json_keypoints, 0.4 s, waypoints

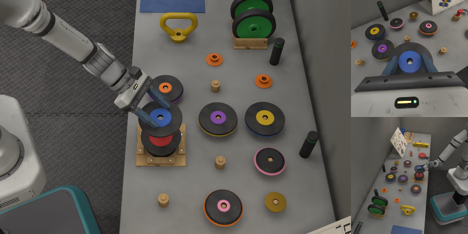R 518 -131 1027, 49 -61 -63, -78 -62 -1, 61. Camera 256 -772 2041, 24 50 -83, 90 -43 0
{"arm": {"points": [459.3, -58.4, 1102.2, 549.5, -106.3, 1027.4, 486.4, -156.5, 1026.9]}}

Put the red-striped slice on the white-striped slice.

{"arm": {"points": [457.0, -57.9, 1063.6, 543.9, -108.5, 989.3, 489.0, -153.1, 989.0]}}
